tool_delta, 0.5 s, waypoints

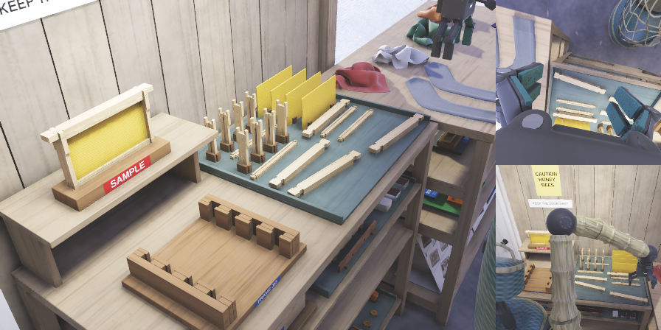R 498 475 1222, 0 100 0, -65 0 -76, 112. Base. Camera 1614, -3 55 84, 100 5 0

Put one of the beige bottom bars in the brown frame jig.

R503499499500500500500 B545501537
